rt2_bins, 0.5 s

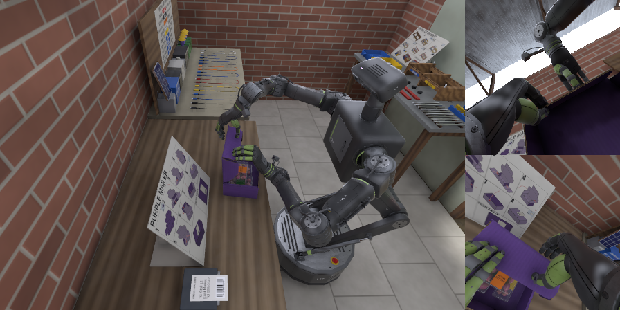R 571 -32 226, -14 2 -99, 99 -8 -14, 45, tips 15 16 124, 21 76 125, 4 77 125, -12 77 122, -28 79 109. L 545 59 219, 98 -21 -3, -3 0 -100, 0, tips 15 -38 124, 20 -50 125, 4 -51 124, -13 -50 122, -28 -48 109. Base. Camera 596 815 905, -4 -73 -68, -100 1 4

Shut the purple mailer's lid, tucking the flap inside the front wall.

0 128 128 128 128 128 128 138 128 129 128 128 128 128 128 128 128 128 128 128 128 128 128 128 128 128 128 128 128 219 124 159 140 129 105 135 128 118 129 126 113 131 127 118 129 128 128 128
